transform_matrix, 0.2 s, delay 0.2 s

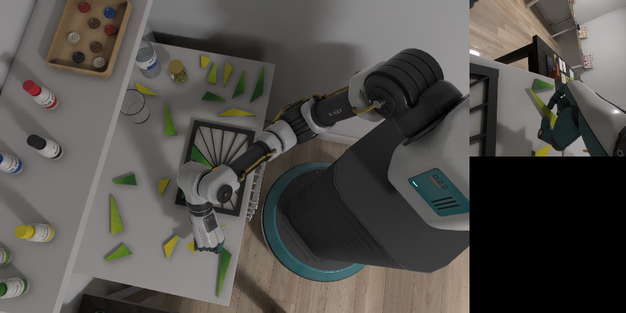R 464 -210 43, 48 3 -88, 0 100 4, 8, tips 18 30 107, 18 62 109, 6 45 63, -10 43 56, -22 42 51. Base. Camera 402 -142 1038, -14 -20 -97, -80 60 -1
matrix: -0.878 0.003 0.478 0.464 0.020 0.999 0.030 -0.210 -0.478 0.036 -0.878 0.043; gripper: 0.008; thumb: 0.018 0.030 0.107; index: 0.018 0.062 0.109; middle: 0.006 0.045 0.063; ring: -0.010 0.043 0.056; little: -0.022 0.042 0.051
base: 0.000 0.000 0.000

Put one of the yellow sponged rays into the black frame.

matrix: -0.681 0.599 0.421 0.409 0.537 0.800 -0.270 -0.250 -0.499 0.042 -0.866 0.047; gripper: 0.000; thumb: 0.018 0.036 0.104; index: 0.019 0.053 0.105; middle: 0.007 0.045 0.063; ring: -0.011 0.042 0.056; little: -0.021 0.041 0.051
